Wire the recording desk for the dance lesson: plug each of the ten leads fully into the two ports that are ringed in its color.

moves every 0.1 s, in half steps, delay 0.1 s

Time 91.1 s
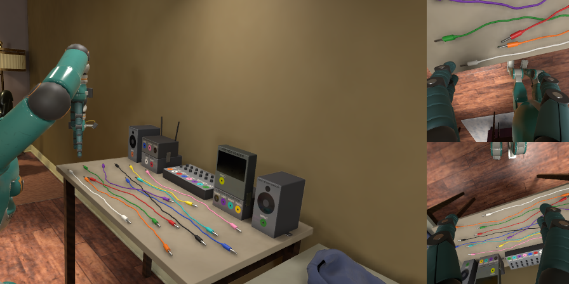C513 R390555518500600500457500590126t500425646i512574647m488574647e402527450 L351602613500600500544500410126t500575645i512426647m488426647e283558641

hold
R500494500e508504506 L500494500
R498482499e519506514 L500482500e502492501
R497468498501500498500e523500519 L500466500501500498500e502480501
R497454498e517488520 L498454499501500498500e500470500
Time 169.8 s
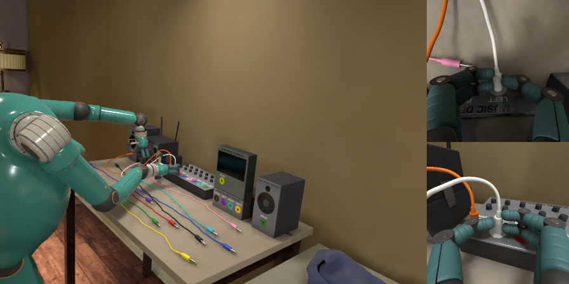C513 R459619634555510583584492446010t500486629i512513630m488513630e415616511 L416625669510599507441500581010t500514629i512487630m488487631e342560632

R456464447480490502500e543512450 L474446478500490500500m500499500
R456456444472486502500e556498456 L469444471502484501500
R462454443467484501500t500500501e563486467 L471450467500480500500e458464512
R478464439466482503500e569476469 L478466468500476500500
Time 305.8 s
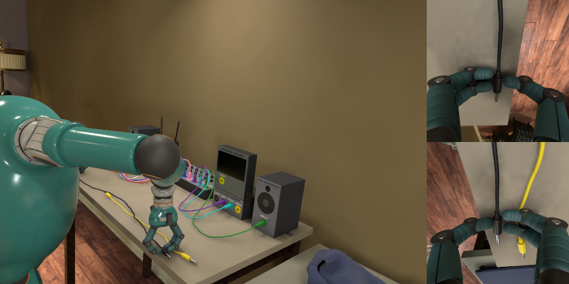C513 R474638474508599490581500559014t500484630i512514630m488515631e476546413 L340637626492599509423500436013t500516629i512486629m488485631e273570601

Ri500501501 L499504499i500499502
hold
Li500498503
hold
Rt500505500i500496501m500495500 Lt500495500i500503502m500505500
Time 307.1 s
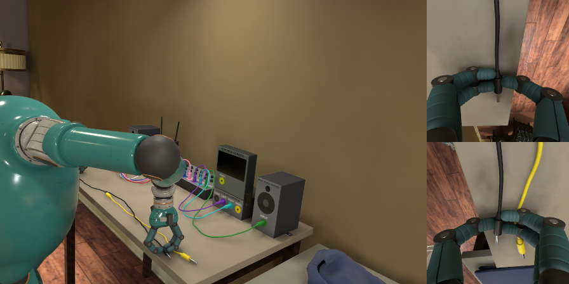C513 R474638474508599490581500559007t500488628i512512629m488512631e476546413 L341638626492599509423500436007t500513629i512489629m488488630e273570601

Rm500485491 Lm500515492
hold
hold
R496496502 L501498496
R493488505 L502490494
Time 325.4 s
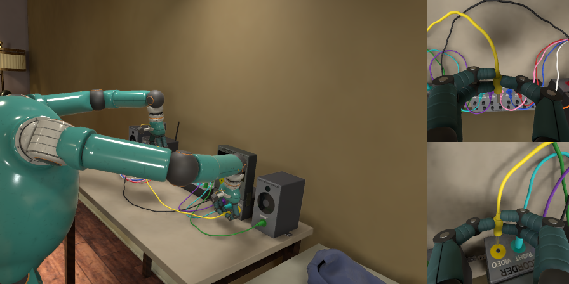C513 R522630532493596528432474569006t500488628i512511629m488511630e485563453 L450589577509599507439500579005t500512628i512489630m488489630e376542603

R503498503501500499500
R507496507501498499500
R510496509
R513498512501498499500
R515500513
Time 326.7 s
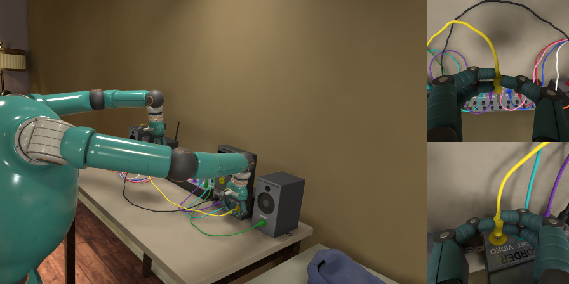C513 R529630538493595529431475567006t500489628i512511629m488512630e483565466 L450589577509599507439500579005t500512628i512489630m488489630e376541603

R515500513
R511500509
hold
R505500504 L504502501
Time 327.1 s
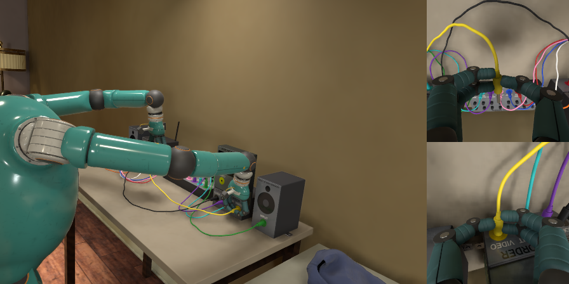C513 R531630539493596529431475567006t500489628i512511629m488512631e482565470 L449589577509599507439500579005t500512628i512489630m488489630e376541603

R500500500
R498500499
hold
hold
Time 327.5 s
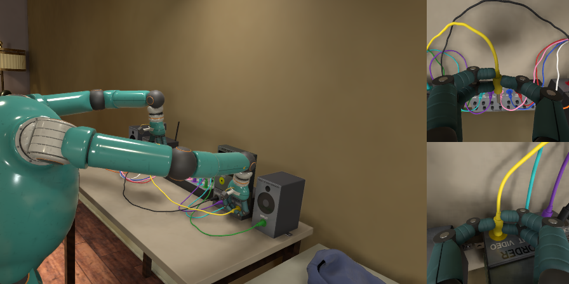C513 R531630539494595529431475567006t500489628i512511629m488512631e483565468 L450589577509599507439500579005t500512628i512489630m488489630e376542603

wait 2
Rt500514491i500488494m500486492
R500500500t500507496i500494498m500493496
Rt500499500i500501500m500500499
Rt500496501i500504501m500503500
Rt500495501i500505501
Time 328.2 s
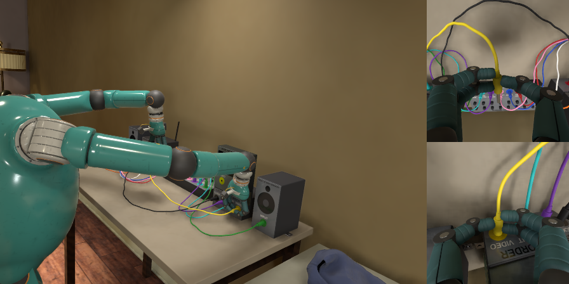C513 R530629539494595529431475568007t500488628i512511630m488512631e483565468 L450589577509599507439500579005t500512628i512489630m488489630e376542603

Rt500496501m500503499
R501498499m500501500
R500490497t500500501i500500501
R498476493t500501500i500499500
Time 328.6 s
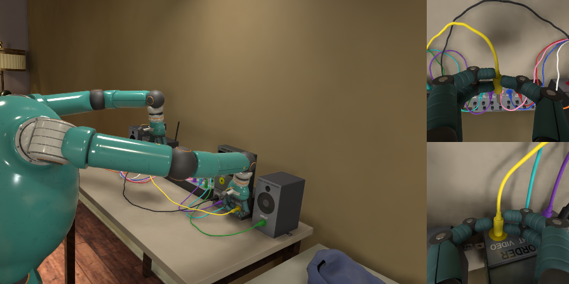C513 R531630539494595529431475568015t500483629i512515630m488515630e483565468 L450589577509599507439500579005t500512628i512489630m488489630e376542603

R496462486i500499500e510472474
R487448475499504501500
R475436468497506500500
R462432458496510499500
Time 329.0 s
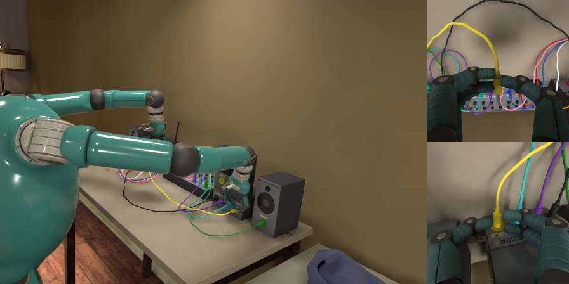C513 R529622536494596529432475568014t500484629i512515631m488515631e484559462 L450589577509599507439500579005t500512628i512489630m488489630e376542603

R456434453494516498500
R454442446491522498500
R455452442489528498500
R458458442486532498500
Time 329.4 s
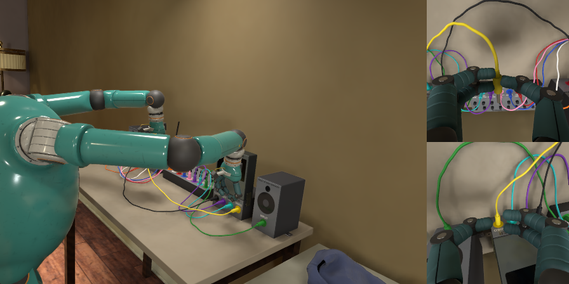C513 R521608526499597525440480577014t500484629i512515631m488515631e485550445 L450589577509599507439500579005t500512628i512489630m488489630e376542603

R458462442486534498500e488458450
R458464439486534495500
R456466438484534497500
R458474439486532498500
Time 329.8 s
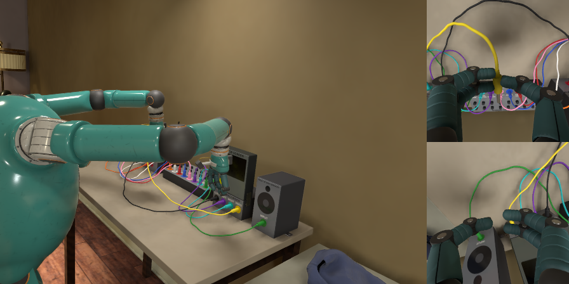C513 R512600513507599515460489591014t500484629i512515631m488515631e483542433 L450589577509599507439500579005t500512628i512489630m488489630e376541603

R464482444489528498500
R469490454491520498500
R478498467493512499500
R487502481497508500500
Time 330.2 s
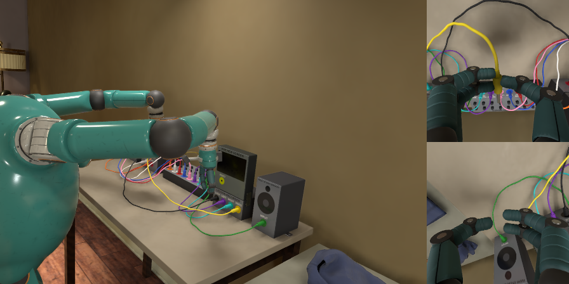C513 R504596501511599504479498598014t500484629i512515631m488515631e480537425 L450589577509599507439500579005t500512628i512489630m488489630e376542603

R495502493499504502500
hold
hold
hold
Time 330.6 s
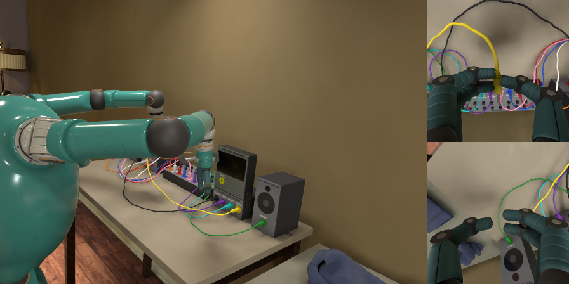C513 R502596498511599502483500598014t500484629i512515631m488515631e479537423 L450589577509599507439500579005t500512628i512489630m488489630e376541603

B501498500
B504493500
B509486500
B513479500
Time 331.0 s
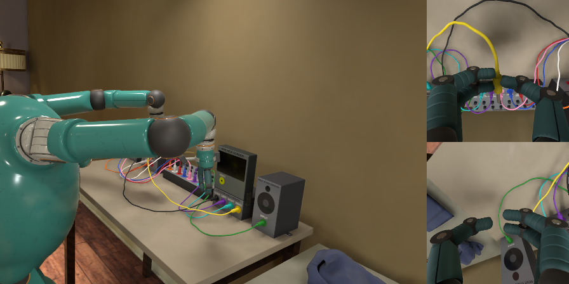C513 R503595498511599502483500598014t500484629i512515631m488515631e480537423 L451589577509599507439500579005t500512628i512489630m488489630e377541602

B517473500
B519469500
B521467500
B521467500
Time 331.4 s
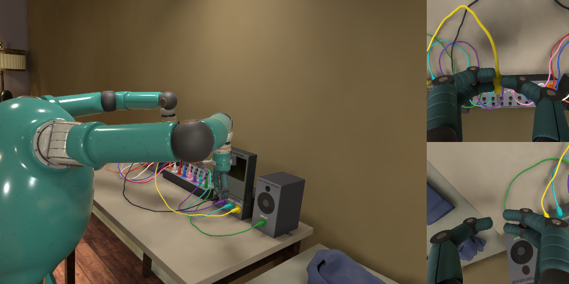C513 R518596493511599502483500598014t500484629i512515631m488515631e493537419 L465589573509599507439500579005t500512628i512489630m488489630e389541599

B520468501
B518471501
B515476500
B511483500
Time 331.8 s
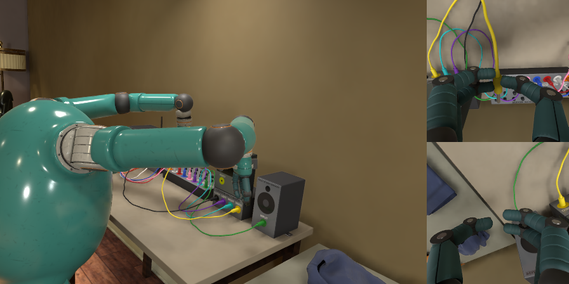C513 R533596489511599502482500598014t500484629i512515631m488515631e508537415 L481589568509599507439500579005t500512628i512489630m488489630e405541594

B506490500
hold
hold
hold
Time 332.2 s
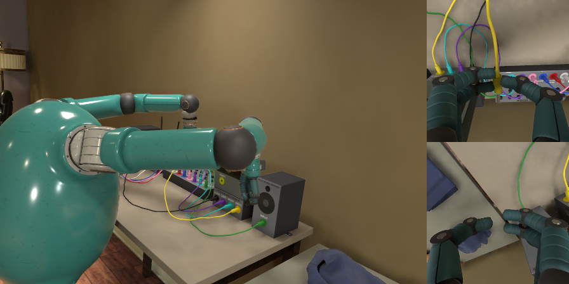C513 R537596488511599502482500598014t500484629i512515631m488515631e514537413 L485589567509599507439500579005t500512628i512489630m488489630e411541592

hold
hold
hold
hold
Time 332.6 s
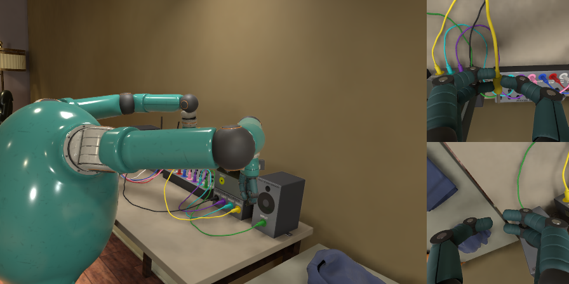C513 R537596488511599502482500598014t500484629i512515631m488515631e514537413 L485589567509599507439500579005t500512628i512489630m488489630e410541592

L498500493
L497500482
L501498466
L506496454
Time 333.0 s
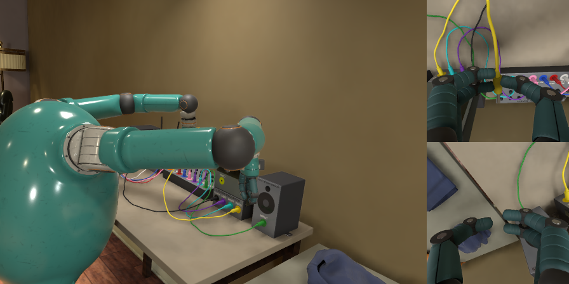C513 R537596488511599502482500598014t500484629i512515631m488515631e514537413 L484589565509599507439500579005t500512628i512489630m488489630e411542592

L518492444
L532492440
L549498447
L557510460
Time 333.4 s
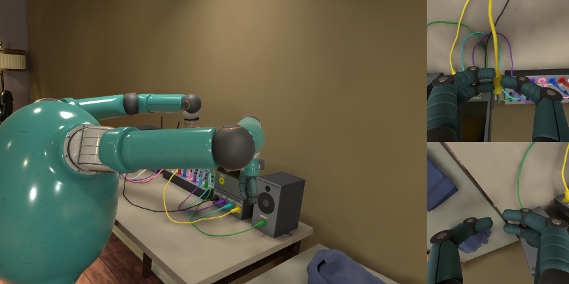C513 R537596488511599502482500598014t500484629i512515631m488515631e514537413 L489588553509599507439500579005t500512628i512489630m488489630e417541586

L558528474
L550546486
L541560496
L531566504
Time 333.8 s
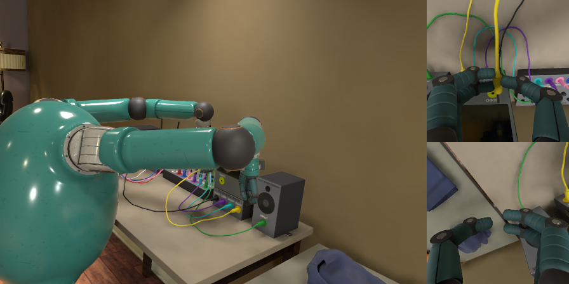C513 R537596488511599502482500598014t500484629i512515631m488515631e514537413 L500593548508599507439500579005t500512628i512489630m488489630e427543575

L523556507
L516542509
L510528506
L506516502
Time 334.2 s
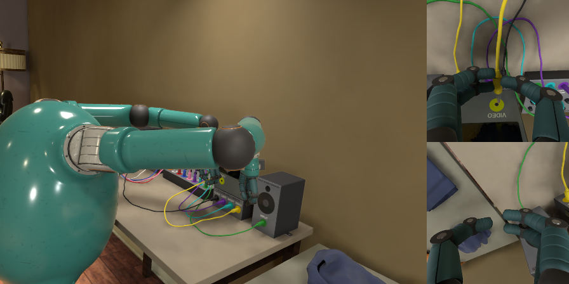C513 R537596488511599502482500598014t500484629i512515631m488515631e514537413 L505606549509599507438499579005t500512628i512489630m488489630e430550571

L501506501
hold
hold
hold
L504500501499502499500
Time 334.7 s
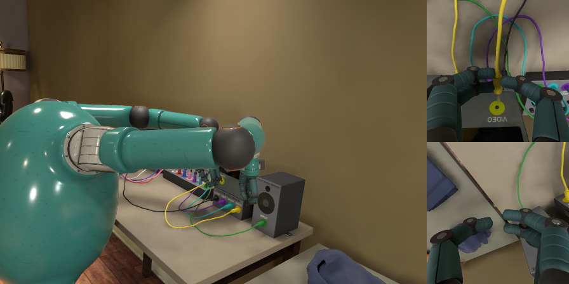C513 R537596488511599502482500598014t500484629i512515631m488515631e514537413 L506607550509599507439500579005t500512628i512489630m488489630e430551571

L509500505
L512500508499502501500
L515500510499504501500
L516500512
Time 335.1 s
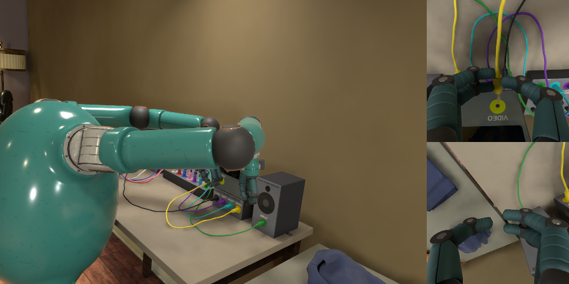C513 R537596488511599502482500598014t500484629i512515631m488515631e514537413 L507607551509599506440500580005t500512628i512489630m488489630e431551570

L516500512
L515500513
L515498513
L518500513
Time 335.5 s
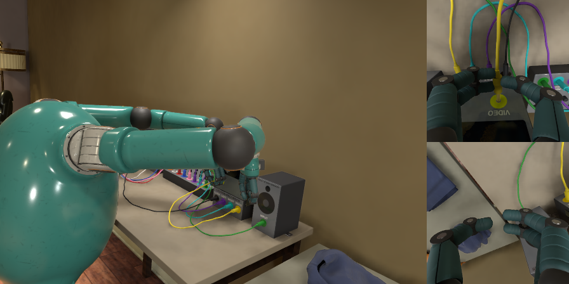C513 R537596488511599502482500598014t500484629i512515631m488515631e514537413 L511607553509599506440501580005t500512628i512489630m488489630e432552567

L519500514
L518500516
L519500517
L518500519
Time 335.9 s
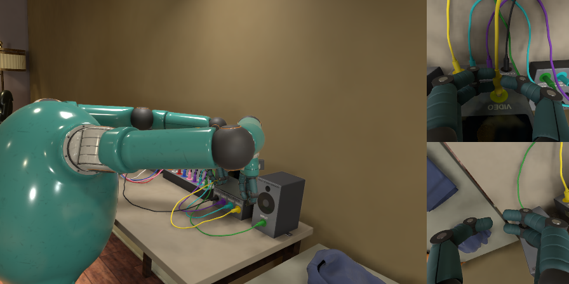C513 R537596488511599502482500598014t500484629i512515631m488515631e514537413 L513607555509599506441501580005t500512628i512489630m488489630e434551563

L514500515
hold
hold
L504498504
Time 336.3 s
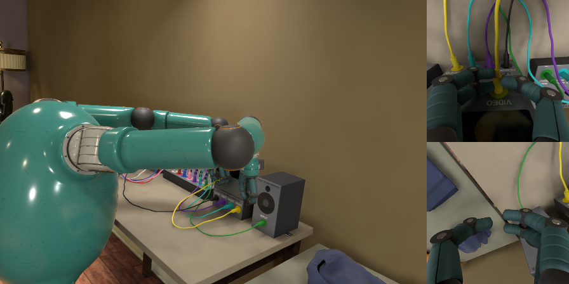C513 R536596488511599502482500598014t500484629i512515631m488515631e514537413 L515607557509599506441501580005t500512628i512489630m488489630e436551560

L499498501
L497500500
hold
hold
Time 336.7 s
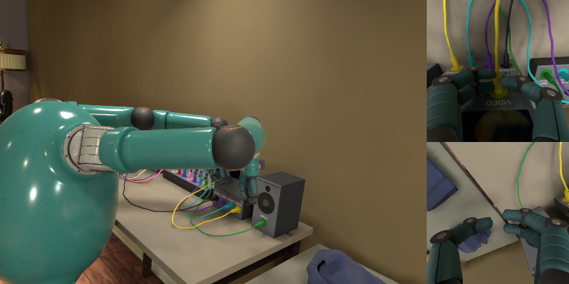C513 R537596488511599502482500598014t500484629i512515631m488515631e514537413 L515607557509599506441501580005t500512629i512489630m488489630e435551562

Rt500496500i500504500m500504500 L500500500
Rt500487500i500513500m500512500 Lt500492494i500505496m500507495
Rt500482502i500518501m500517501 Lt500508502i500490501m500491501
Lt500521503i500482502m500482501
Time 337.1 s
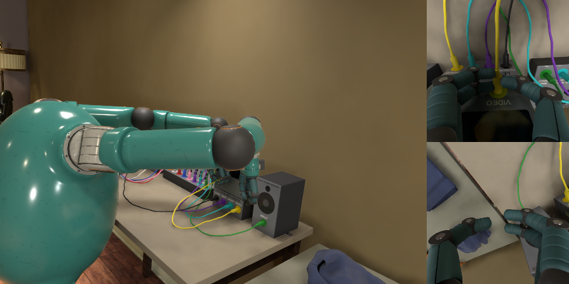C513 R537596488511599502482500598021t500480629i512518631m488519631e514537413 L515607557509599506440501580006t500512629i512489630m488489630e435551562

Lt500524504i500481503m500482502
Rt500497500 Li500483501m500483501
Lt500508501i500491501
Lt500501500m500495500
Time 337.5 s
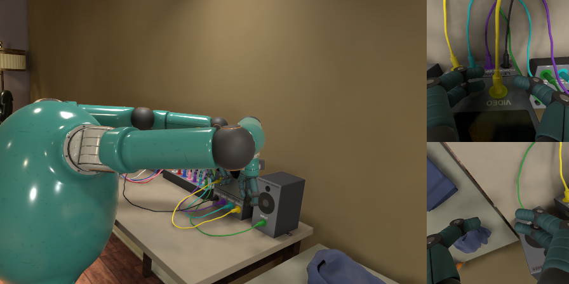C513 R537596488511599502482500598049t500466631i512532632m488532632e514537413 L515607557509599506441501580040t500531632i512474632m488474632e435551562

L500498500t500499499
L500494500
L499486499t500499499
L491474492500498500500e494478513
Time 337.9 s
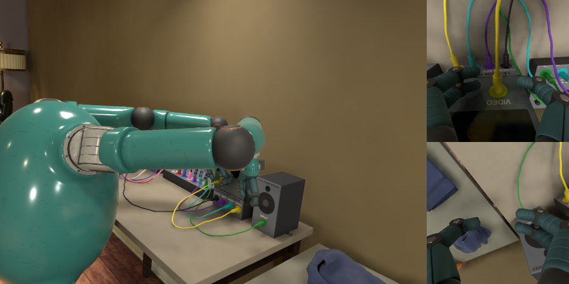C513 R537596488511599502482500598050t500466631i512533632m488532632e514537413 L515607557509599506441500580050t500534632i512467632m488467632e435551562

L482462487
L465460482500494500500
L448464481500490500500
L430474494500488500500
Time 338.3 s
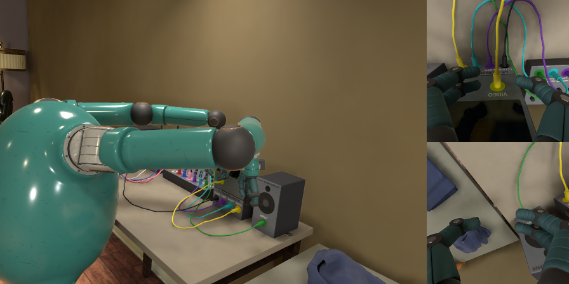C513 R537596488511599502482500598050t500466631i512533632m488532632e514537413 L511600554509599506439501579050t500534631i512467632m488467632e432546567

L417484512500486500500
L408494531500484500500
L406496545501484501500
L407498554500484503500e424494571
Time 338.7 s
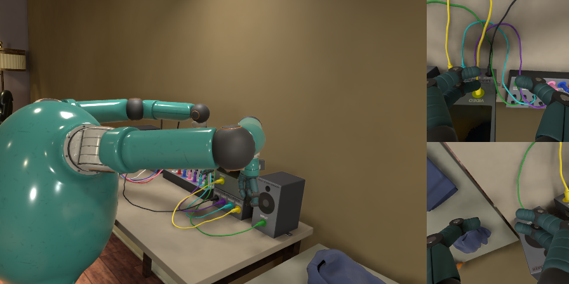C513 R537596488511599502482500598050t500466631i512533632m488532632e514537413 L494596556509599508431501572050t500534631i512467632m488467632e421545583

L407498554499482501500
L406498555499482501500
L407500554501484501500
L407500554501484501500
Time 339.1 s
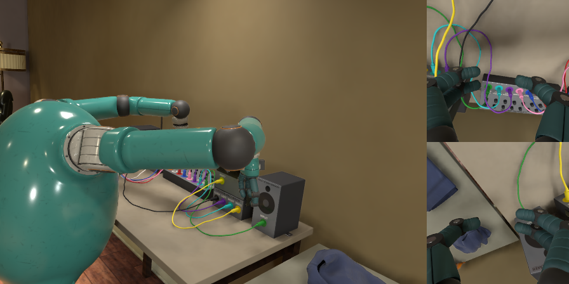C513 R537596488511599502482500598050t500466631i512533632m488532632e514537413 L474595567508599509422501563050t500534631i512467632m488467632e403545598

L407498554499482501500
L407498554499482501500
L408498552500484503500e401486524
L408498552501484501500
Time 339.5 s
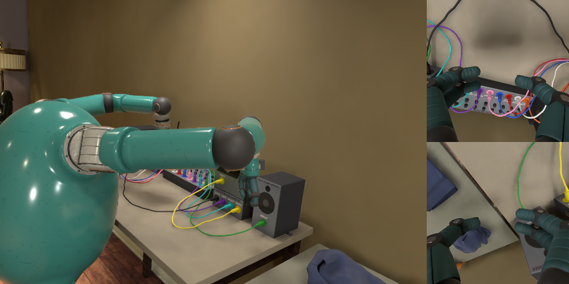C513 R537596488511599502482500598050t500466631i512533632m488532632e514537413 L456595578507599509416501554050t500534631i512467632m488467632e383544607

L407498551501484501500
L407500551499484501500
L408500552499484501500
L407502554500486503500
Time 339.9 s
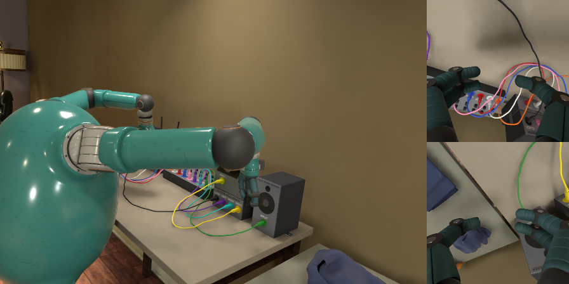C513 R537596488511599502482500598050t500466631i512533632m488532632e514537413 L434595591505599511409500542050t500534631i512467632m488467632e360541609

L410502551501488501500
L416502546500490500500
L427504540499492501500
L449504527499494501500
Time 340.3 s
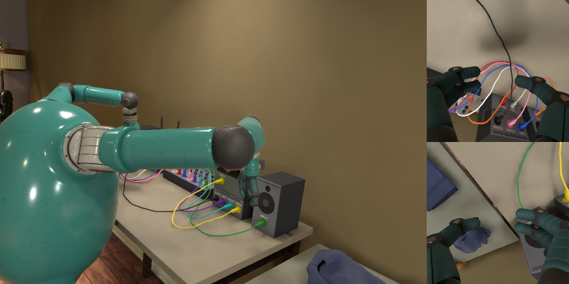C513 R537596488511599502482500598050t500466631i512533632m488532632e514537413 L414595602504599511406500533050t500534631i512467632m488467632e337537606

L471502517
L488500508
hold
hold
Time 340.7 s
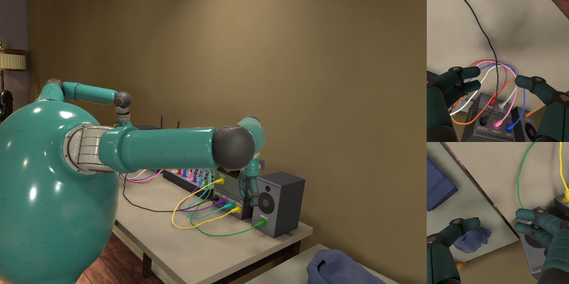C513 R537596488511599502482500598050t500466631i512533632m488532632e514537413 L407596606504599511405500531050t500534631i512467632m488467632e330535602

hold
hold
hold
hold
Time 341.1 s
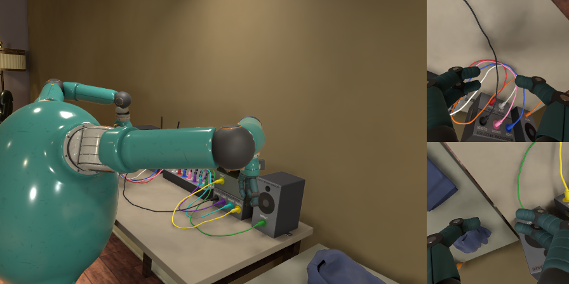C513 R537596488511599502482500598050t500466631i512533632m488532632e514537413 L407596606504599511405500531050t500534631i512467632m488467632e330535602

hold
hold
hold
hold
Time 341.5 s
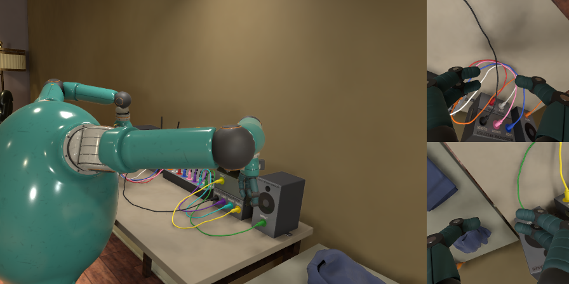C513 R537596488511599502482500598050t500466631i512533632m488532632e514537413 L407596606504599511405500531050t500534631i512467632m488467632e330535602

done
